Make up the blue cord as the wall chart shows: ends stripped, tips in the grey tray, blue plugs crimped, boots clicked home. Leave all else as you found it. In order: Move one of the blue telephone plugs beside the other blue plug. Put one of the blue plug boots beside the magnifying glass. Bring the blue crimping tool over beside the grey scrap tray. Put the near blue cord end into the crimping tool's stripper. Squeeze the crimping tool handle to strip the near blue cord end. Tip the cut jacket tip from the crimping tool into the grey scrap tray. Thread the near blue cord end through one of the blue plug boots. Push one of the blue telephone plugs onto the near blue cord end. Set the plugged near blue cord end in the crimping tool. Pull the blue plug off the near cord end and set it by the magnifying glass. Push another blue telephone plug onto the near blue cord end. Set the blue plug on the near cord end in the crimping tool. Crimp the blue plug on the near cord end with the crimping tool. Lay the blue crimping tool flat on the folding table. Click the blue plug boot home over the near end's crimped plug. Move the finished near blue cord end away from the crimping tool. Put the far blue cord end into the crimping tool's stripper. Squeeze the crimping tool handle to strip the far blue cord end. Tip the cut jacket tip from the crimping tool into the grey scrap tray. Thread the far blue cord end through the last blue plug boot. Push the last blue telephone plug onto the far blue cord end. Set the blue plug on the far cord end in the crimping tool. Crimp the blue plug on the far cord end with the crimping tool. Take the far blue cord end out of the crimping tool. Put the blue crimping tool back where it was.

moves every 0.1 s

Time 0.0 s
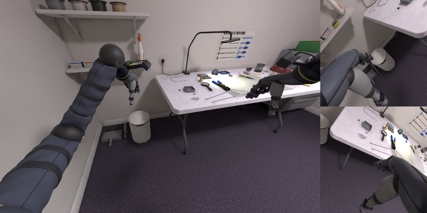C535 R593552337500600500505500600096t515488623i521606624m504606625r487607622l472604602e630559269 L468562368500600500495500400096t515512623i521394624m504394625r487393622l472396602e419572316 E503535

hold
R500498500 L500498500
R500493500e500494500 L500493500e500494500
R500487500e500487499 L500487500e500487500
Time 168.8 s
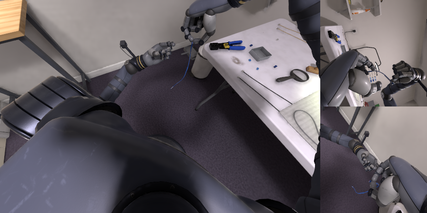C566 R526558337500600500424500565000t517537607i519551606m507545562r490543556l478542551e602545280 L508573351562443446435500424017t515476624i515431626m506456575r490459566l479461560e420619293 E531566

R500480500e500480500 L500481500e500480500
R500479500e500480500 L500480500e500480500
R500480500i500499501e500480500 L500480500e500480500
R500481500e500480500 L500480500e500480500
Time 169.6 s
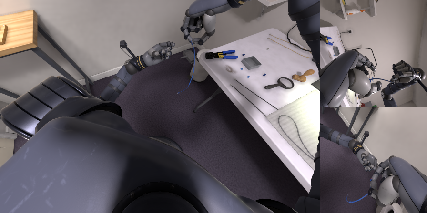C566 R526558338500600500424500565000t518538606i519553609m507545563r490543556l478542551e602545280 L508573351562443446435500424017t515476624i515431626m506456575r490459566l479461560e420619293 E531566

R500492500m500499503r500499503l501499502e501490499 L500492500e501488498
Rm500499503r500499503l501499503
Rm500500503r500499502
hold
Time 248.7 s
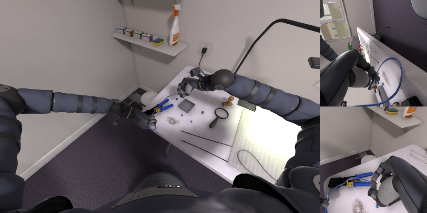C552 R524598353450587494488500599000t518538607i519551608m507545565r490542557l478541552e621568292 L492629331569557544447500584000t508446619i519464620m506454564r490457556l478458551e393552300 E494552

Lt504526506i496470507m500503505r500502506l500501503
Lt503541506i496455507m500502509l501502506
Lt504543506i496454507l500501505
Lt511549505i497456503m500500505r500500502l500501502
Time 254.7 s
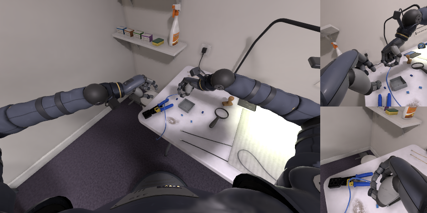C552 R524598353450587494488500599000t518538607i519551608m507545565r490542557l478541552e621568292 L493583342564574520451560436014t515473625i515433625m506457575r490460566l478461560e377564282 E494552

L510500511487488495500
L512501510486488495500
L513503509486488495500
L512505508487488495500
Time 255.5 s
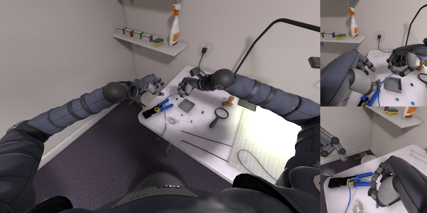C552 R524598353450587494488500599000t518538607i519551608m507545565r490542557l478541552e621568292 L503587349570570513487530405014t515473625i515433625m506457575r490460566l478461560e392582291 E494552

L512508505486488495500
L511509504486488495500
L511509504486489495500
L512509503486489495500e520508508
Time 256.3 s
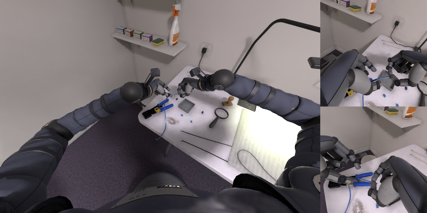C552 R524598353450587494488500599000t518538607i519551608m507545565r490542557l478541552e621568292 L511593351575566510514498401014t515473625i515433625m506457575r490460566l478461560e407590296 E494552

hold
hold
L507504501501502503500t500494500i500503501
L513508502501504505500t500493500
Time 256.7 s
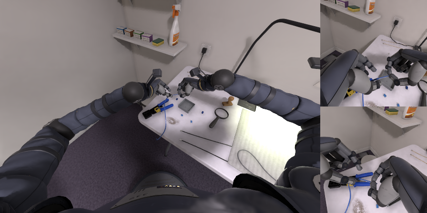C552 R524598353450587494488500599000t518538607i519551608m507545565r490542557l478541552e621568292 L512594352573568509512500401010t515470625i515434626m506457575r490460566l478461560e408590297 E494552

L512508502500503504500i500505500
L508506501t500496499i500505499
L505505500t500492498i501509498m500500498r500500498l501500498
L504504500t500501500i500502500m500499500r500500501l501500500
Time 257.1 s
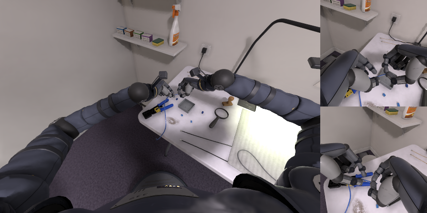C552 R524598353450587494488500599000t518538607i519551608m507545565r490542557l478541552e621568292 L516597352571570507510500401000t515463624i516442625m506457574r490460565l479461559e411590299 E494552

L502503500t500503500r500500501
L501501500t500504501m500500501l500500501
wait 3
L499499500
hold
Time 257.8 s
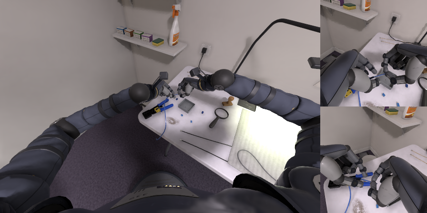C552 R524598353450587494488500599000t518538607i519551608m507545565r490542557l478541552e621568292 L516597352571570507511500401004t515467625i516440625m506457575r490460566l479461560e412591299 E494552

hold
hold
hold
L500501500
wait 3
Lt500494500i501505500
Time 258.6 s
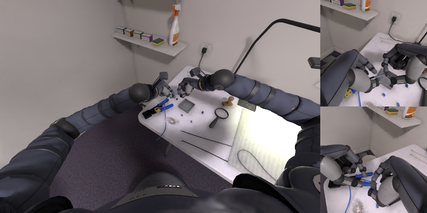C552 R524598353450587494488500599000t518538607i519551608m507545565r490542557l478541552e621568292 L516597352571570507511500401004t515467625i516440626m506457575r490460566l479461560e412591299 E494552

hold
Lt500494500i501506500
Lt500494500i500505500
Ri501497498l500500501 Lt500497499
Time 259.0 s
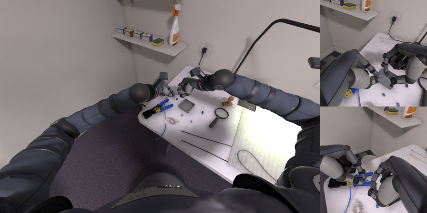C552 R524598353450587494488500599000t518538607i519551608m507545565r490542557l478541552e621568292 L516597352571570507511500401000t515460625i516445626m506457575r490460566l479461560e412591299 E494552

Rt500503499m500499502r500499501l501499502 Lt500497498i500504498m500500498r500500498l500500499
Rr500499502 Lm500500497l500500498
Rm500499502 Li501502499r500500497l500500498
Rr500500501l500500501 Lm500500498l500500498
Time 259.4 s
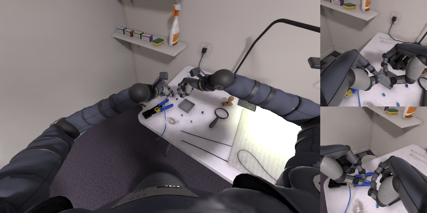C552 R524598353450587494488500599000t518538607i520551608m507544567r490541559l479540554e621568292 L516597352571570507511500401000t515461624i517446626m506457572r490460563l479461558e412591299 E494552

hold
hold
Lt501495499i500505498m500500498r500499499l501499499
Lt501494499i500506498m500500497r500499498l501499498
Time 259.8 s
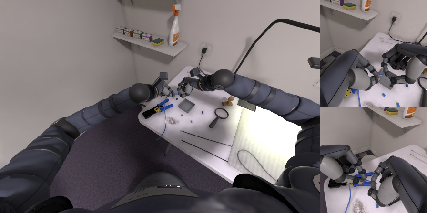C552 R524598353450587494488500599000t518538607i520551608m507543567r490542560l478540554e621568292 L516597352571570507511500401000t515460624i516447625m506456570r490459562l479460556e412591299 E494552

Lr500499498
Lt501494498i501505498m500500498r500499498l500500498
hold
Lr499500498
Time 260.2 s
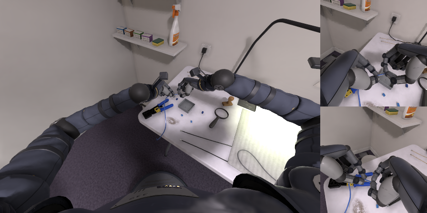C552 R524598353450587494488500599000t518538607i520551608m507543567r490542560l478540554e621568292 L516597352571570507511500401000t515460624i516446625m506456567r490458560l479460554e412591299 E494552

hold
hold
Lt501493498i501507498m500499499
Li501508497m500499498r500499499l500499499
Lt501492498m500500497r500499498l500499498
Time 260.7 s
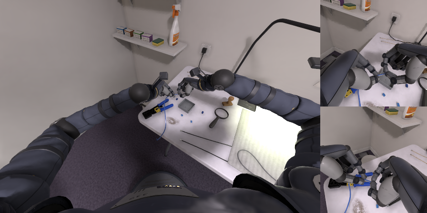C552 R524598353450587494488500599000t518538607i520551608m507543567r490542560l478540554e621568292 L516597352571570507511500401000t515460624i516447625m506455566r490458558l478459553e412591299 E494552

Lm500500497r500499498
Lt501491497r500499498
hold
Li501508497l500499499
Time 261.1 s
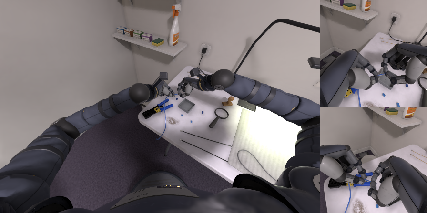C552 R524598353450587494488500599000t518538607i520551608m507543567r490542560l478540554e621568292 L516597352571570507511500401000t515459624i516446625m507455563r490457556l478459552e412591299 E494552

Lt501491497i502509497
hold
hold
Rt500501499i500499499
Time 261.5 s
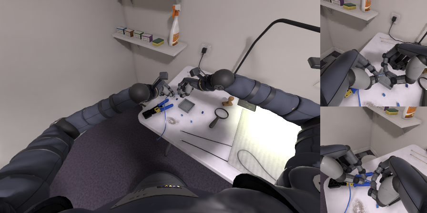C552 R524598353450587494488500599000t518538607i520551608m507543567r490542560l478540554e621568292 L516597352571570507511500401000t515459624i517446625m507455563r490457556l478458551e412591299 E494552

Rt501500500i500500501
Rt500498500i500502500
Rt500495500i500507500m500500502r500500501l500500501
Rt499487500i498515500m500500504r500499503l500499502
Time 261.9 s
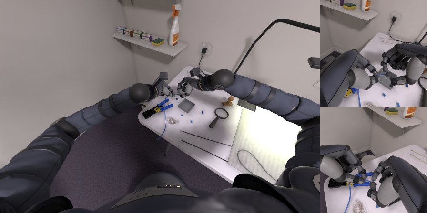C552 R524598353450587494488500599000t518534607i520556608m507543568r490541560l478540555e621568292 L516597352571570507511500401000t515459624i517447625m507455563r490457556l478458551e412591299 E494552

Rt499489501i498513500m500500505r500499505l501498503
Rm500500504l501499503
Rt500500499m500500503
Rr500500502l500500502
hold
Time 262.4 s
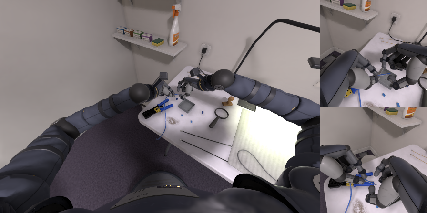C552 R524598353450587494488500599013t517527606i518567608m506543574r490540566l479539559e621568292 L516597352571570507511500401000t515459624i517447625m507455563r490457556l478458551e412591299 E494552

hold
R506496501
R513492501
R516491502
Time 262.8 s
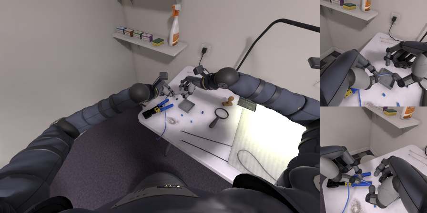C552 R527596354450587494488500599013t517527606i518567608m506543574r490540566l479539559e623566291 L516597352571570507511500401000t515459624i517447625m507455563r490457556l478458551e412591299 E494552

R515491501
R515491502
R514492502
R509495501
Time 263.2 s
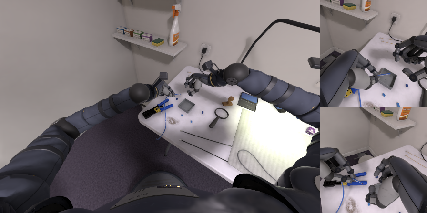C552 R534593354450587494488500599013t517527606i518567608m506543574r490540566l479539559e626563287 L516597352571570507511500401000t515459624i517447625m507455563r490457556l478458551e412591299 E494552

Lt503491497m500499499
hold
hold
hold
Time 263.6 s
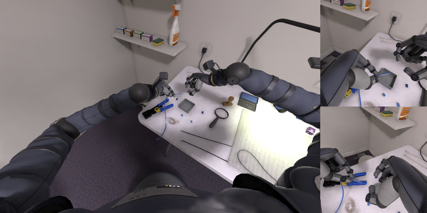C552 R534592354450587494488500599013t517527606i518567608m506543574r490540566l479539559e626563286 L516597352571570507511500401000t516459624i517447625m507454562r490457556l478458551e412591299 E494552

Rt500499501i499502502m500500501
Rt501494509i499509511m499501512r500499505l501500501
Rt500481517i500523517m498511532r499501525l501498514
Rt499470515i502530513m498540546r496527550l499510538
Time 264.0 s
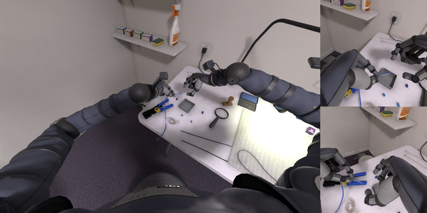C552 R534592354450587494488500599038t518513621i517586624m505549600r490539585l480536570e626563286 L516597352571570507511500401000t516459624i517447625m507454562r490457556l478458551e412591299 E494552

Rt500470506i504523504m498559535r498558547l493542546
Rt499482500m500541516r499557526l492562526
Rt498492499i502506499m500522501r501532505l495549503
Rt498496499m500510499r500515498l499525493
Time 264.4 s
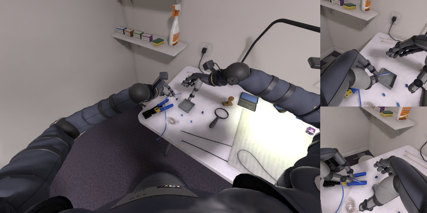C552 R534592354450587494488500599096t516489623i521605624m504601625r488599623l472598605e626563286 L516597352571570507511500401000t516459624i517447625m507454562r490457556l478458551e412591299 E494552

Rt499498500r500509498l500510496
Ri500501500
hold
R501500501500499500500t500507501i500496501m500494500r500495500l500496502 L498499499503502501500
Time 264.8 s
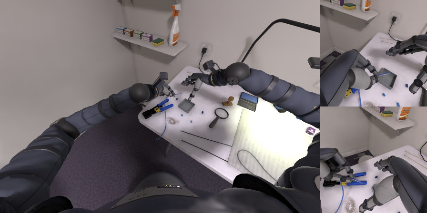C552 R534592354450587494488500599096t515488623i521605624m504606625r488606622l472602603e626563286 L516597352571570507510500401000t516459624i517447625m507454562r490457556l478458551e412591299 E494552

R505500505501498498500i500495501r500495500 L494497498508507503500
R507501508501498497500t500504501m500499500r500495500 L490496497512510504500
R504502509501497497500t500507502i501500500m500499501 L489496497514511504500
R502504510501497497500t500501500m500498500 L489497498514511503500e479491492
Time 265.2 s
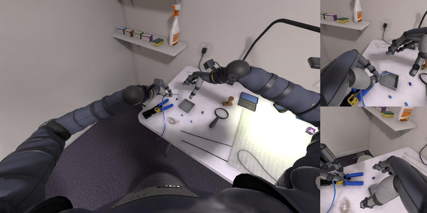C552 R536593358454589493484499599087t515497625i521596627m504601625r488600622l473597606e626563287 L512596351568572510495519402000t516459624i517447625m507454562r490457556l478458551e405589296 E494552

R499505510501497496500i500504498 L490497498514511503500
R496506509501497496500i500503499m500499500 L490497498513511504500
R494507507502497497500i500504498 L489496498513511504500
R492507506502498497500i500503499 L489497498514511504500t501491497i501510496
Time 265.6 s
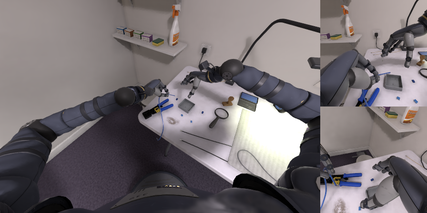C552 R535596362459591493480498598087t515495624i521596627m504600625r488600622l473597606e623565291 L507595350566574514478537410000t516459624i517447625m507454562r490457556l478458551e397585293 E494552

R492507506501498497500i500505498 L489498498514511504500
R491507506501497497500i500503499 L489498499513512504500
R491507505501497496500i500505498 L488498501513512504500
R491507504501497496500i500503499 L489499501514511504500
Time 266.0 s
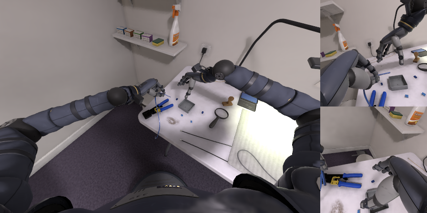C552 R531600364464593493475498597087t515495624i521595627m504600625r488600622l472597606e619567295 L502594351564575518460553425000t516459624i517447625m507454562r490457556l478458551e389578290 E494552

R491506504502497497500i500505498 L489500500514511503500
R491507503502498497500i500503499 L489501501513511503500
R491507503501498497500i501505498 L489503503513511504500
R491507503501497497500i501504499 L491504503514511504500
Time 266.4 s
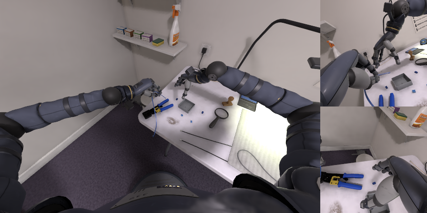C552 R527603366469595493472498596087t515495624i521595627m504600625r488600622l472597606e616568299 L498595352563574523446564445000t516459624i517447625m507454562r490457556l478458551e385569289 E494552

R491507503501497497500i500505498 L492505504514511504500
R491508503501497496500i500504499 L493507504513511504500
R490508503502497496500i500505498 L494508504513511504500t500490497
R491508503502497497500i500504499 L495509504513512504500
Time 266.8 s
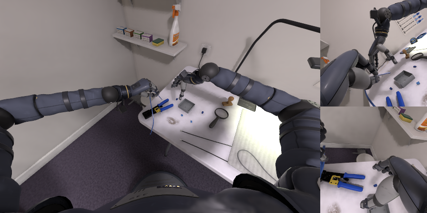C552 R523606367475597494467497594088t515495624i521597627m504600625r488600622l472597606e612570303 L495598353563572528435569469000t515459624i517447625m507454562r490457556l478458551e384559292 E494552

R491508502501497497500 L497510504513512504500
R491508502501498497500i500503499 L498510504514511504500
R491508502501498497500i500503499 L498511503514511504500
R492508502501497497500 L498511503513511505500
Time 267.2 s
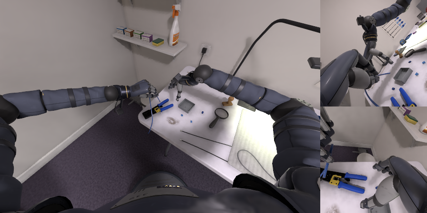C552 R519610368479598494463498593088t515495624i521597627m504600625r488600622l472598606e608571306 L493602355564570532427569496000t515459624i517447625m507454562r490457556l478458551e387556295 E494552

R491508502502497497500i500503499 L499511503513511504500
R492509502502497497500i500502499 L500511503514511504500
R492509501501497496500e492500507 L499512503513511504500
R492509501501497496500e492499507 L499511503513511504500
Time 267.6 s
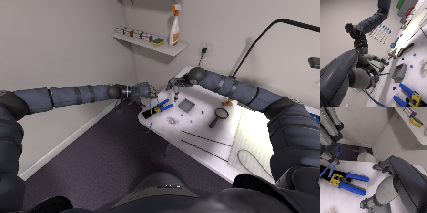C552 R516613369485599496459498591087t515495624i521595627m504600625r488600622l472598606e604572308 L493607357566567535425562522000t515459624i517447625m507454562r490457556l478458551e391556298 E494552

R492509502501497497500i501505498 L499510503514511504500
R493509502501498497500i500503499 L500511502514511504500
R493510501501498497500i500505498 L500511501513511504500
R493510500502497497500i500504499 L500511501513511504500
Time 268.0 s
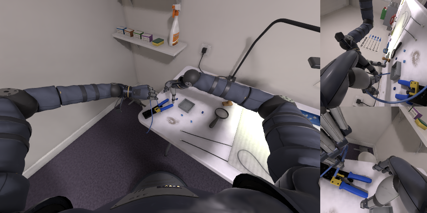C552 R513618369489599496455498589087t515495624i521595627m504600625r488600622l472598606e601573311 L493611358568563537427551546000t515459624i517447625m507454562r490457556l478458551e395557301 E494552

R494510501502497497500 L500512501514511504500
R495510501501497497500 L500512501514511504500
R495511500501497497500i500503498 L500511501513511504500
R495512500501497497500 L500511501513511505500
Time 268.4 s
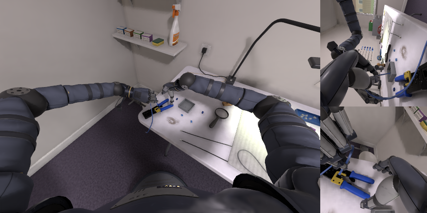C552 R511623370494600498451499587088t515495624i521597627m504600625r488600622l472598606e598575312 L493616358571559538434535567000t515459624i517447625m507454562r490457556l478458551e400559304 E494552

R496512500501497496500i500502499 L500512501514511505500
R497511500501497496500 L500511501514511504500
R498511500501498497500 L500511500514511504500
R499509500501498498500i501505498 L500509500511509503500
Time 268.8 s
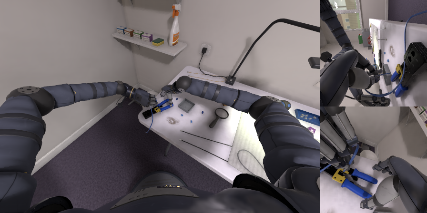C552 R510628370500600499448500585087t515495624i520595627m504600625r488600622l472598606e595577313 L493621358574556539445515582000t515459624i517447625m507454562r490457556l478458551e404560306 E494552

R500505500i501504499
R500501500i500505498 L500501500501501501500
Ri500503499
Ri500504498
Ri500504499
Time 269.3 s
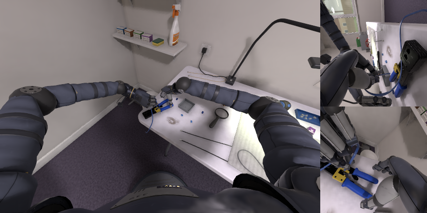C552 R510628370500600500447500585087t515495624i521595627m504600625r488600622l472598606e595577313 L493622358574556538447513584000t515459624i517447625m507454562r490457556l478458551e405560307 E494552

Ri500505498
R500499500i500503499
Ri500503499
Ri500504498
Ri500504499
Ri501505498
Ri501503499
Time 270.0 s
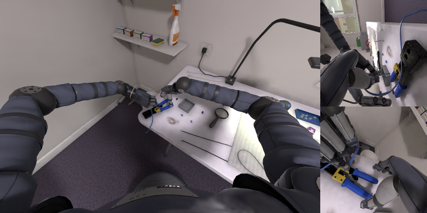C552 R510628370500600499447500585088t515495624i521597627m504600625r488600622l472598606e595577313 L493622358574556538447513584000t515459624i517447625m507454562r490457556l478458551e405560307 E494552

R500505500i500503499 L500502500
R500512500 L499505500
R500516500 L499506499
R500515500i500503499 L499506499
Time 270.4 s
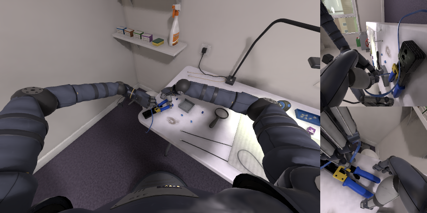C552 R510633370500600499447501585087t515495624i521596627m504600625r488600622l472598606e594579312 L493624358574556538447513584000t515459624i517447625m507454562r490457556l478458551e405561307 E494552

R500515500i500504498 L499506500
R500514500i500503499 L499506500
R499509499i501505498
Ri501504499
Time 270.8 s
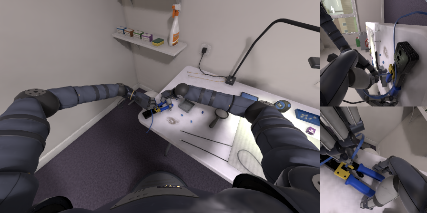C552 R510638370500600499447500585087t515495624i521595627m504600625r488600622l472598606e594582311 L493626358574556538447513584000t515459624i517447625m507454562r490457556l478458551e405563307 E494552

R500500500i500505498
R500500500i500503499
Ri500503499
Ri500505498
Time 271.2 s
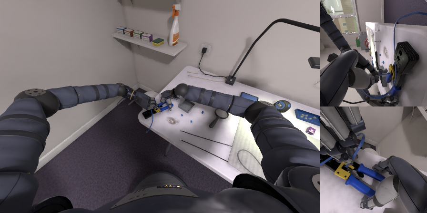C552 R510638370500600500447500585087t515495624i521595627m504600625r488600622l472598606e594582311 L493626358574556538447513584000t515459624i517447625m507454562r490457556l478458551e405562307 E494552

Ri500504499 L500502500
Ri500505498 L500503500
Ri500503499 L500504499
Ri500503499 L500504500
